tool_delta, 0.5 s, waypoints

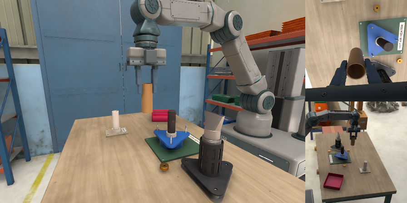R -18 53 441, 1 100 0, 93 -1 37, 35. Camera 270, 0 20 98, 100 0 0

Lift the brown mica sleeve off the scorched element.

R499480617501500500496
